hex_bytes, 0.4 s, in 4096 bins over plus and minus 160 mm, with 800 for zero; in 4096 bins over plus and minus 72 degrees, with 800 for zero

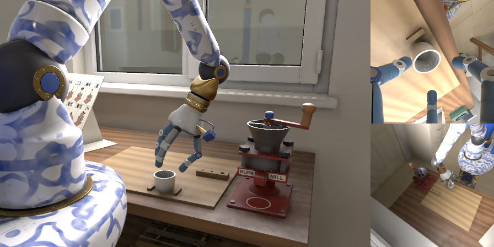R -44 265 729, -45 89 -5, -89 -45 -9, 70, tips 0 -43 147, 37 21 147, -37 21 147. Camera 352, 0 23 97, 100 0 0

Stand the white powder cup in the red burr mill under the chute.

81472590F7FD7CE866824800800800800800800800800800
